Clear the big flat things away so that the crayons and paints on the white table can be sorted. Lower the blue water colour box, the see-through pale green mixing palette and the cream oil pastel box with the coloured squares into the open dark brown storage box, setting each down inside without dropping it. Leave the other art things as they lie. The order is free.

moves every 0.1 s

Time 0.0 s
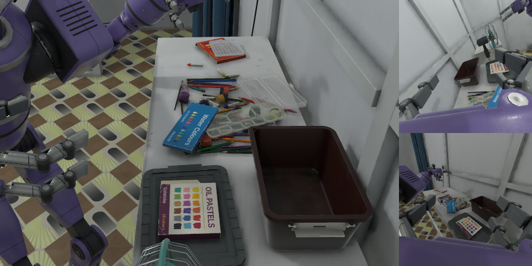C537 R447583365563507577576517437128e360647331 L503590509532507406408526470128e418640568

hold
L500501496502500501500
L501502489505500502500
L502504480510500504500
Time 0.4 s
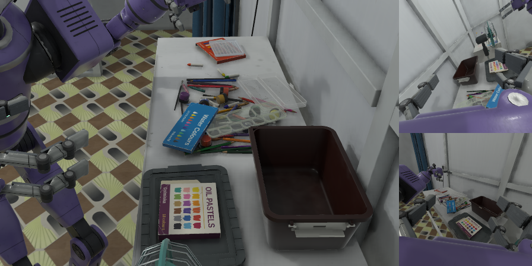C537 R447583366563507577576517437128e360647331 L503591506532513406408526472128e418638569

L503507473514500506500
L503509468515500507500
L503512464516500508500
L502514463518500508500
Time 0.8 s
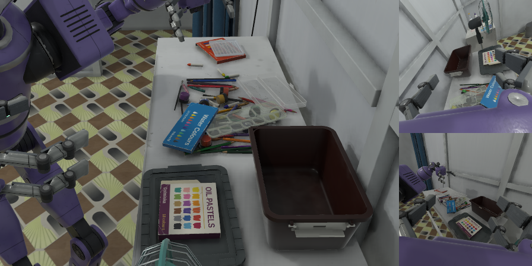C537 R447583366563507577576517437128e360647331 L504595491529538412405521478128e422622574

L502515462518499507500
L501518462517499507500
L499521462517499507500
L498523461518499506500
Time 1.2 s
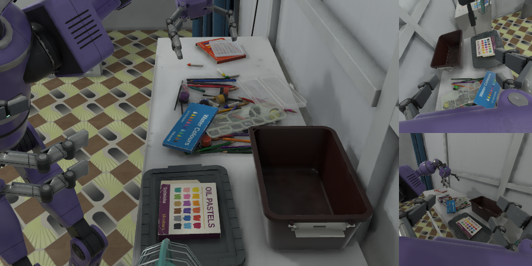C537 R447583366563507577576517437128e360647331 L504604474524563427403516482128e433600576

L497526461518500506500
L496529461517500506500e549462480
L495530461517499506500e557475474
L493532462518499506500e563483466
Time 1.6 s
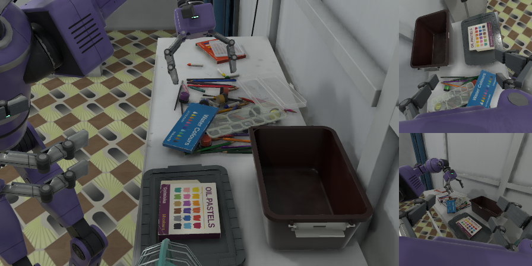C537 R447583366563507577576517437128e360647331 L502617457518583447402511485128e454583568

L492534463518500506500e562482459
L490537464517500505500e558485454
L488539466517500505496e554485447
L485539468517501505500e549486442
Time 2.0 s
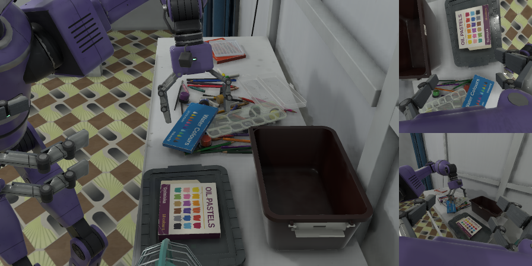C537 R447583366563507577576517437128e360647331 L498633442510595471401506487128e480576547

L483540470517501506489
L482539473516501505500
L482538476514501504495
L484532481511501504500
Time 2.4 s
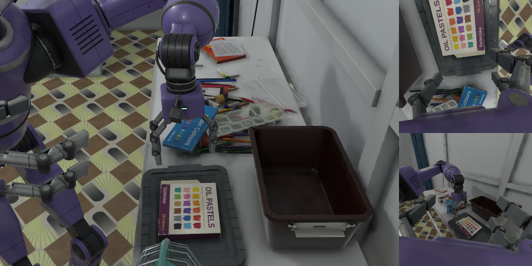C537 R447583365563507577576517437128e361647331 L490650430502600494401502490113e497572519

L488523486508501503500e512495460
L493513492505501502500e506495476
L498504497e501495490
L499501501500500500500
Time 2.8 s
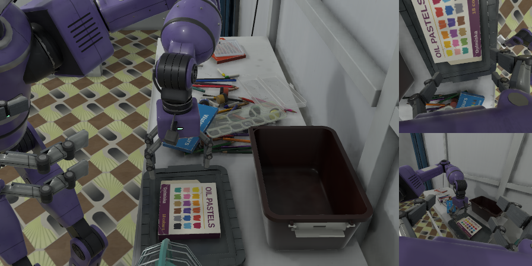C537 R447583365563507577576517437128e360647331 L487655427500600501400500491113e501571507

hold
L500500500
hold
hold
L500505500
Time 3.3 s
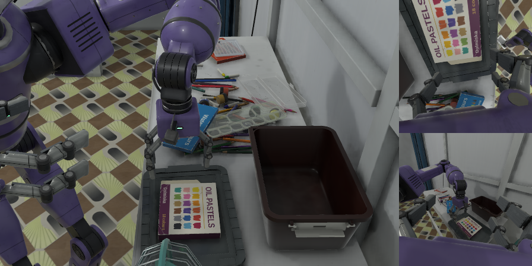C537 R447583365563507577576517437128e360647331 L487655427500600500400500490113e500570507

L500513499
L500517499
L500517499
L500516500
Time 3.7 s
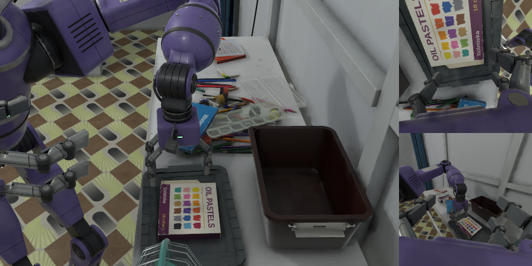C537 R447583365563507577576517437128e360647331 L487662427500600500400500491113e501571505

L499514500500500500496
L500509498
L500505497500500500492
L500502496
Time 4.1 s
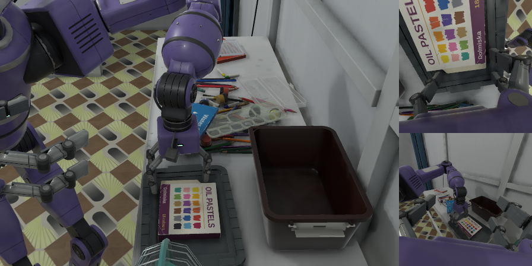C537 R447583365563507577576517437128e360647331 L487666426500600501400500491106e502572502

L500500495
L500499496
L500500498
hold
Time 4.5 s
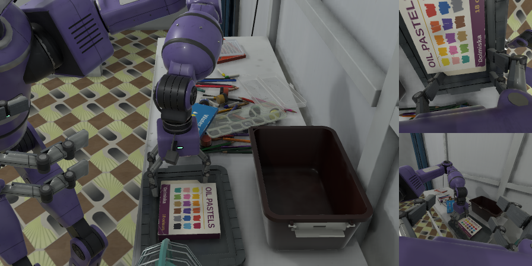C537 R447583365563507577576517437128e360647331 L487666425500600501400500491105e502572501

L500500500499500500491
hold
L500500500500500500500
hold
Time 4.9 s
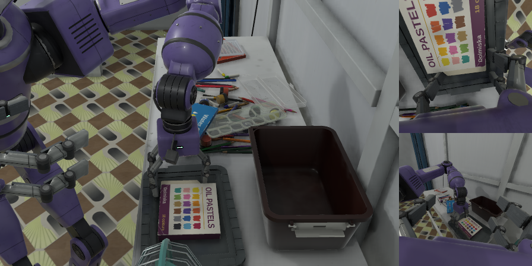C537 R447583365563507577576517437128e360647331 L487666425500600500400500491100e502572501

hold
hold
L500500501500500500496
hold
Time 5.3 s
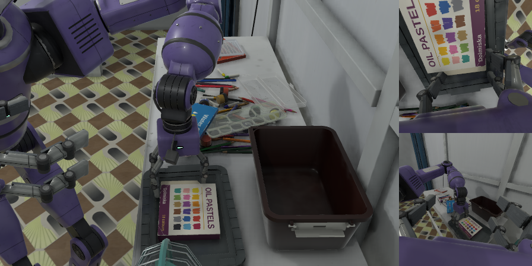C537 R447583365563507577576517437128e360647331 L487666425500600500400500491096e502572501

L500500500
L500500500500500500493
hold
hold
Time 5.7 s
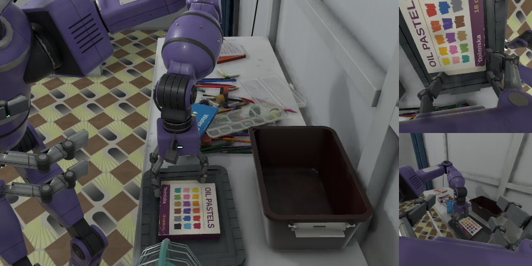C537 R447583365563507577576517437128e360647331 L487666425500600500400500491094e502572501

hold
L500492500
L501482500
L502474500
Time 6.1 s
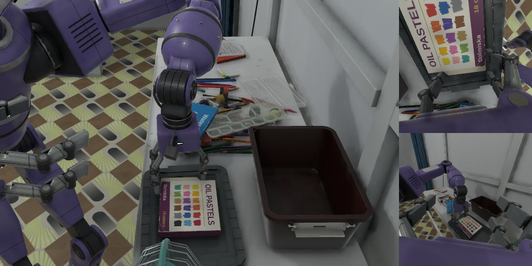C537 R447583365563507577576517437128e360647331 L487662425500600500400500491094e502571503

L504471500
L509465500
L513459501
L517456502
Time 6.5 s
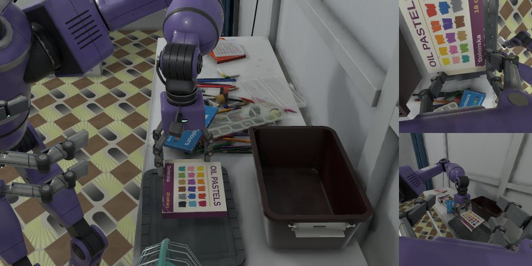C537 R447583365563507577576517437128e360647331 L491647425500600499400500491094e499568508

L522457502501501500500
L532467503
L543480503501501500500
L549491504500501500500e502505500
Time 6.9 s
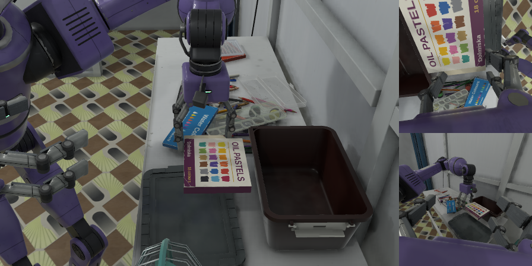C537 R447583365563507577576517437128e360647331 L505632426499600500400499492094e498566510

L551497505500501499500
L551500506500502498500
L551501505
L551501504500501499500
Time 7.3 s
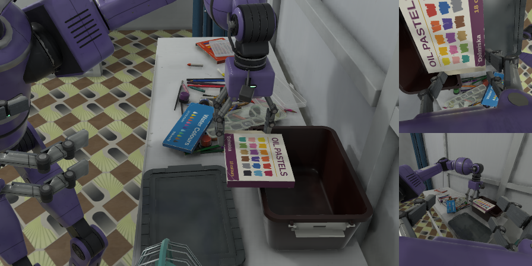C537 R447583366563507577576517437128e360647331 L527631428499600500400499495094e499567508

L551502505500501499500
L548505505500501498500
L544507504500501498500
L534507503e505508486
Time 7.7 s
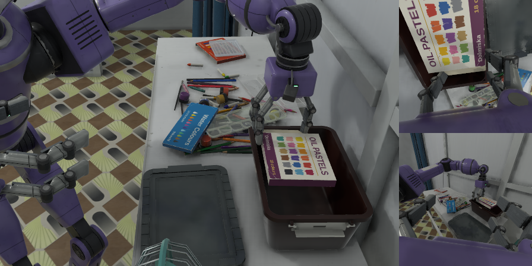C537 R447583366563507577576517437128e360647331 L547633430499600500400499496094e501568501

L523507502500501499500e504508490
L512504501e501502495
L504501500
hold
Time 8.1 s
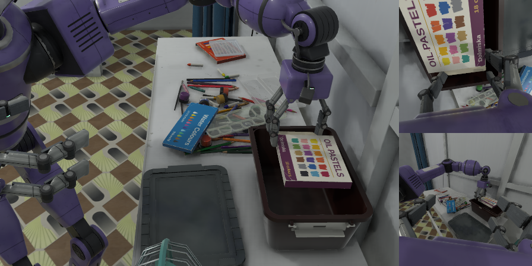C537 R447583365563507577576517437128e360647331 L554634431500600500400500497094e502569498

hold
hold
L500511500
L500522500
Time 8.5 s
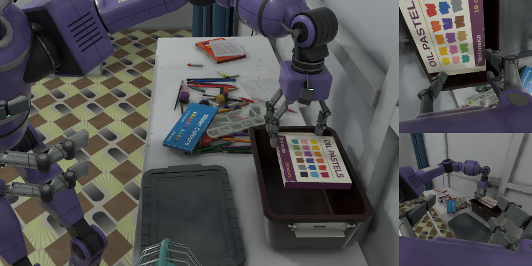C537 R447583365563507577576517437128e360647331 L554636431500600500400500497094e502570498

L500532500
L500537499
L500537500
L500533500
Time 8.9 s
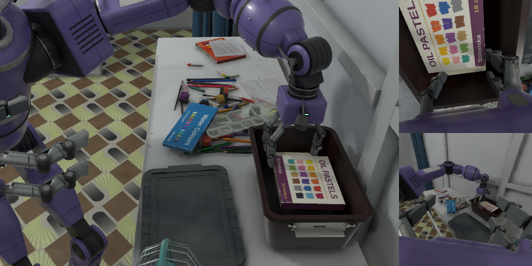C537 R447583365563507577576517437128e360647331 L554651431500600500400500497094e503573496

L500527500
L500521500
L500517500
L500517500e501501494
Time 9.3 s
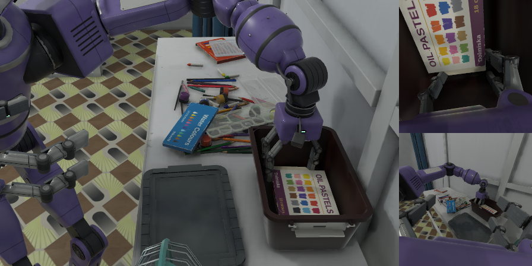C537 R447583365563507577576517437128e360647331 L554662431500600500400500497094e504576495

L500517500e500498493
L500515500500500499514
L500509500500500500510
hold
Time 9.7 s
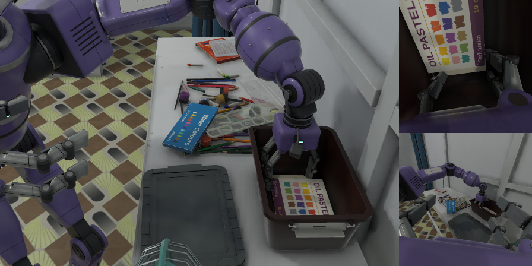C537 R447583365563507577576517437128e361647331 L554668431500600500400500497094e504576492

hold
hold
hold
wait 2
L500490501
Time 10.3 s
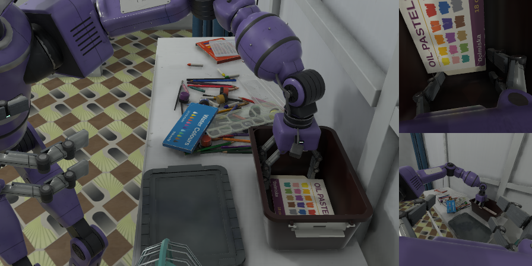C537 R447583365563507577576517437128e361647331 L554668431500600500400500497104e504576492

L500479500
L500467500
L499460500
L500455500
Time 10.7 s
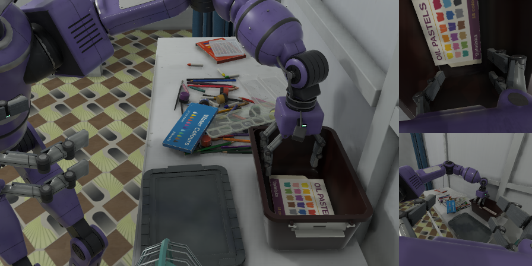C537 R447583365563507577576517437128e361647331 L554655431500600500400500497104e503571495

L499454501500500500500
L494457505499501501500e495493516
L485464511497503502500e494495526
L474478521493505503500e491499543
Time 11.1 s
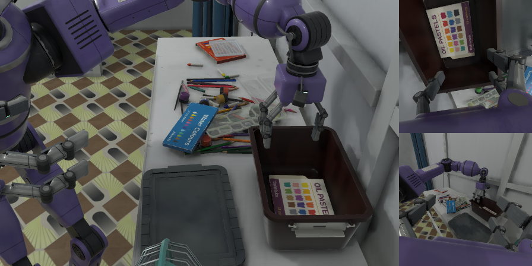C537 R447583365563507577576517437128e360647331 L551636433499600497400499499104e500567502

L465490528491507505500e486507557
L460495532490508506500
L459495532489508506500
L459496532489508506500
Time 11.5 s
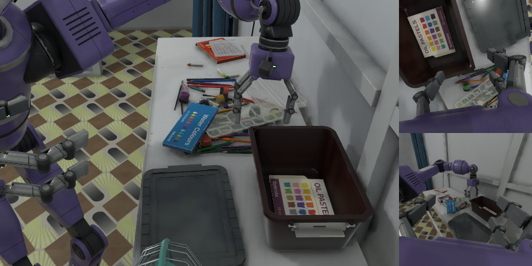C537 R447583365563507577576517437128e360647331 L534632446492598482401494511104e493572528

L459499532490508506500
L460505532490508506500e472524546
L460511531490508506500e469524543
L461517531490508506500e467522538
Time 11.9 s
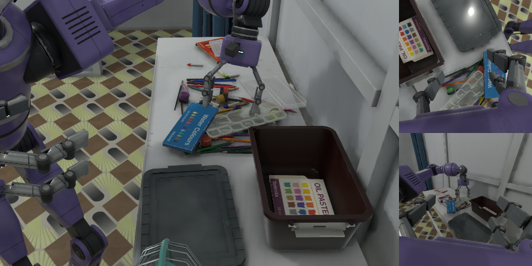C537 R447583365563507577576517437128e360647331 L517634460482593469404490524104e481583549

L463520530490507506504
L464517529491507506500
L466512526492507505506
L473507521493506504500
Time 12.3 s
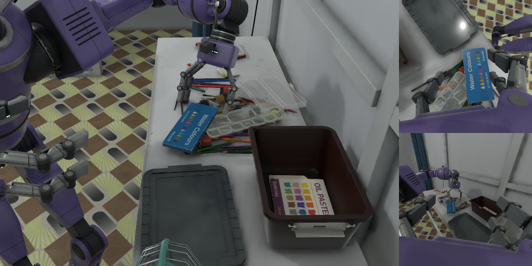C537 R447583366563507577576517437128e361647331 L501641473472587459407487536110e465594563

L481503515495504503500
L491501507498502502500
L497501502
hold
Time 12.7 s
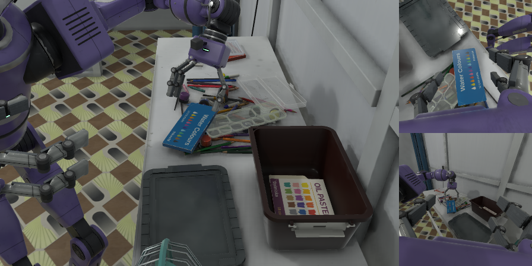C537 R447583365563507577576517437128e361647331 L496642477468584456409487540110e459598567

hold
hold
L498509497500500501500
L496519494e502498499
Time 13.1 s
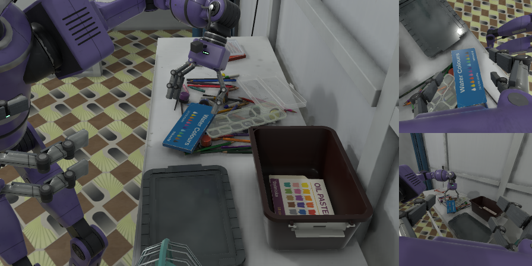C537 R447583365563507577576517437128e361647331 L495645476467584456410485540110e460598566

L495524492
L494525492501500500500
L495521494
L496516495
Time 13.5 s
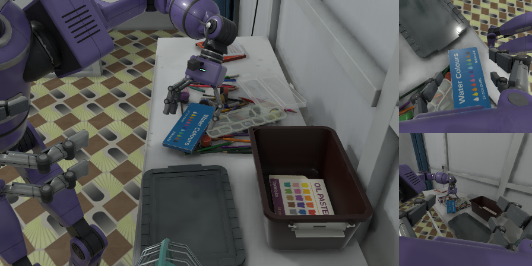C537 R447583365563507577576517437128e360647332 L493654473467584457410485540110e461598566

L497514496
L497512496
L498507497
L499502499
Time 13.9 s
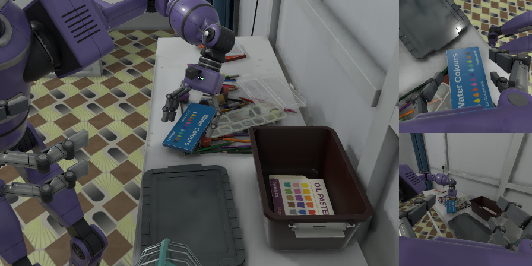C537 R447583365563507577576517437128e360647332 L492659471467584457410485540110e462598565

hold
L500500501500500500472
hold
L500500500
hold
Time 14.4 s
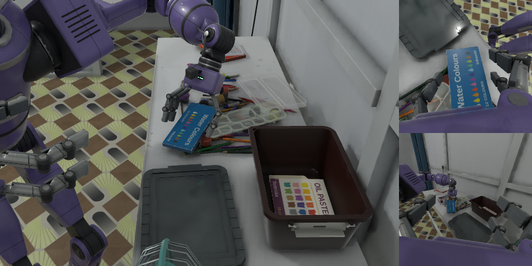C537 R447583365563507577576517437128e360647332 L492659471467584457410485540109e462598565

hold
hold
hold
hold
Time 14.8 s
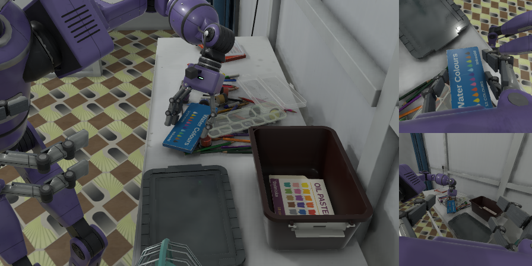C537 R447583365563507577576517437128e360647332 L492659471467584457410485540086e462598565

hold
L500500500500500500496
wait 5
L500490500
L501480499
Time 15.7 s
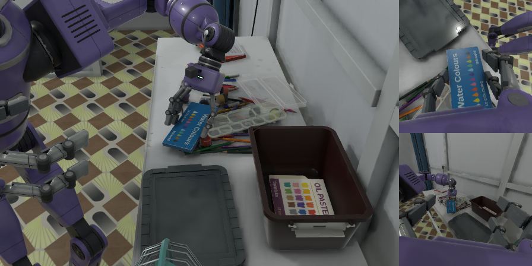C537 R447583365563507577576517437128e360647332 L492657471467584457410485540086e462598565

L503473497e502493499
L505469494500499501500
L510463489499498501500
L517458483499497501500
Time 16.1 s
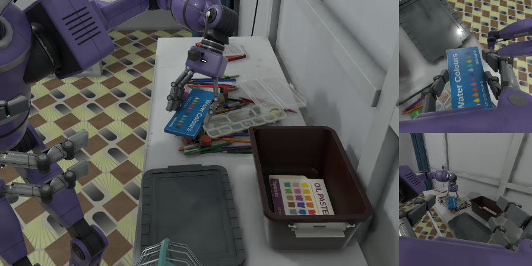C537 R447583365563507577576517437128e360647331 L494643469468584456409485538086e464596564

L523460477499496501500
L528467471498495501500
L533480465498493501500e528479475
L537492462498492501500e528478472
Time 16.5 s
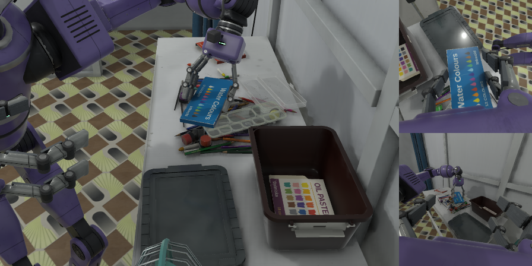C537 R447583366563507577576517437128e360647331 L506629457469582452407484532085e476588554

L539500461497492500500e527478469
L540501461497492500500e525480468
L539502461498492500500e523481466
L539502461498492500500e521480464
